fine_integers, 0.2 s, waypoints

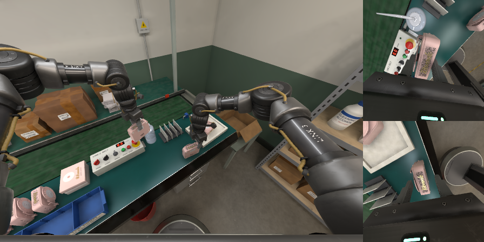R 545 -89 134, -1 0 -100, -91 -42 0, 56. L 562 236 265, 0 -1 -100, -61 -79 0, 41. Base. Head 0 46. Camera 132 0 744, 70 0 -72, 0 -100 0
54460,-8935,13353,26440,-16931,-82,5614,56199,23627,26501,29713,-10048,17,4111,0,0,0,-8,7997

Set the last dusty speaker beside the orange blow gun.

54566,-6175,12482,26611,-16659,15,5614,56121,23562,26548,29806,-9996,-15,3530,4,0,1,-42,7994
